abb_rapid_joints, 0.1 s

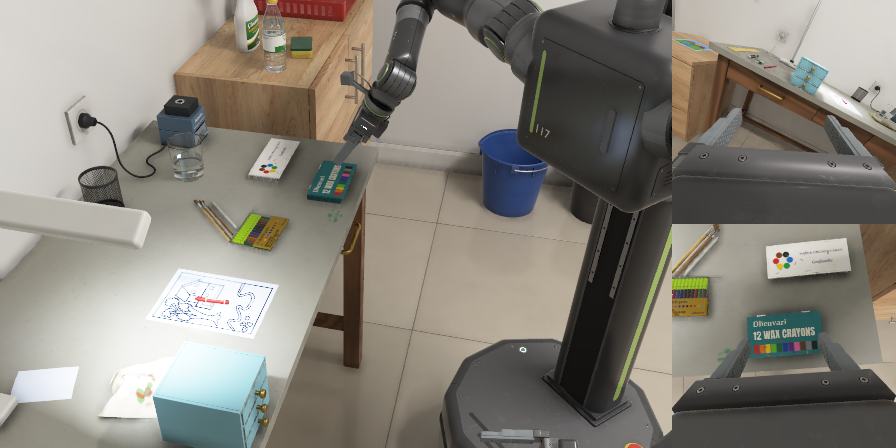R joints -37 85 140 27 -73 -79, 300 -483 101, 38 -38 -85, -71 -71 0, 90. L joints -2 29 85 -59 39 -74, 543 307 37, 80 -60 -7, -54 -77 35, 110. Torso joints 656. Camera 1029 705 926, -41 -69 -60, -86 51 -1
T_ROB_R: MoveAbsJ [-36.6,85.1,140.2,26.6,-72.6,-78.9], vmax, fine, tool0;
T_ROB_R: g_MoveTo 89.8;
T_ROB_L: MoveAbsJ [-1.7,29.3,85.0,-59.5,39.4,-74.2], vmax, fine, tool0;
T_ROB_L: g_MoveTo 110.0;
Set_torso [655.5];

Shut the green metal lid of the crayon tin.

Stop;
